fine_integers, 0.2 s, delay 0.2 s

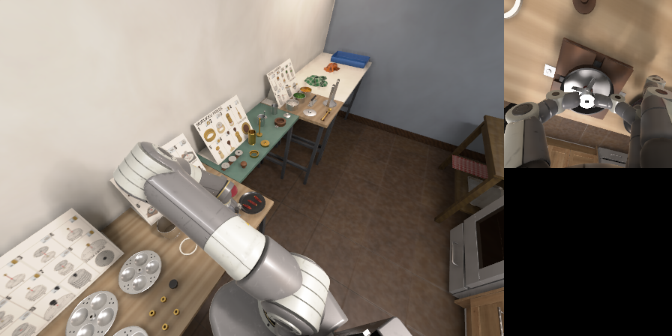R 497 17 53, 0 0 -100, 75 -66 0, 18, tips 0 -23 158, 30 103 173, 0 18 159, -30 98 176. Base. Camera 11 122 976, 61 -30 -74, -44 -90 0
49743,1657,5280,28621,12938,-33,1754,0,-2320,15756,3034,10307,17334,0,1764,15922,-3034,9787,17560,0,0,0

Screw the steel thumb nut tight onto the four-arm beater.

49849,1671,5176,28582,13022,-46,2373,0,-2718,15764,3034,10407,17334,0,2117,15927,-3034,9752,17578,22,0,0
